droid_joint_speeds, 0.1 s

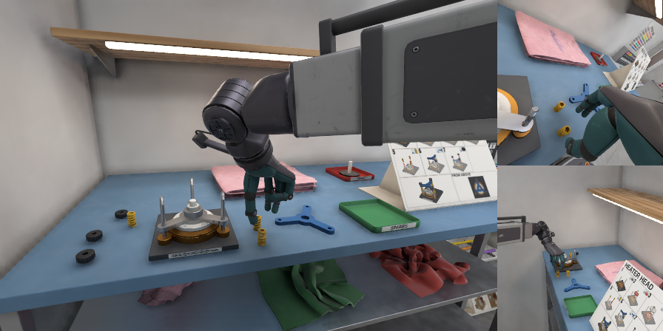R joints -47 82 46 -37 -86 99, 488 312 78, 0 0 -100, 67 -74 0, 48, tips 15 16 122, 23 79 123, 6 79 123, -8 32 78, -18 32 70. Torso joints 715. Base. Camera 72 425 291, 95 -18 -26, -18 -98 2

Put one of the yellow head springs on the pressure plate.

[0.00, -0.09, 0.006, 0.00, 0.07, 0.06, 0.48, 0.000, 0.000, 0.000, 0.000, 0.000, 0.000, 0.000, 0.000, 0.000, 0.000, 0.000, 0.000, 0.000, 0.000, 0.000, 0.000, 0.000, 0.000, 0.00]
